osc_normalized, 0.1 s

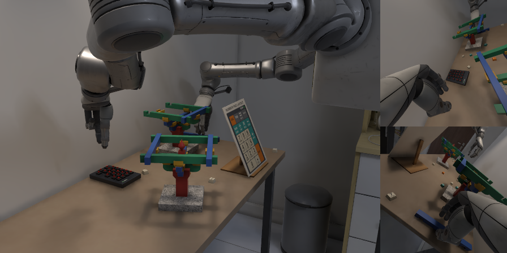R 679 -280 823, 0 0 -100, -15 99 0, 30, tips 15 28 134, 25 74 135, 7 74 135, -11 44 71. L 575 355 979, 0 0 -100, -82 57 0, 25, tips 15 -30 134, 25 -71 135, 7 -71 135, -11 -43 71. Base. Camera -129 960 1288, 55 -78 -29, -82 -58 0

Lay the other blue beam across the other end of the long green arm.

[0.002, -0.003, -0.032, 0.000, 0.000, 0.000, 0.49, -0.001, 0.019, 0.000, 0.000, -0.013, 0.000, 0.000, -0.023, 0.000, 0.000, 0.000, 0.000, 0.000, 0.000, 0.000, 0.000, 0.000, 0.000, 0.51, 0.000, 0.000, 0.000, 0.000, 0.000, 0.000, 0.000, 0.000, 0.000, 0.000, 0.000, 0.000, 0.000, 0.000, 0.000]
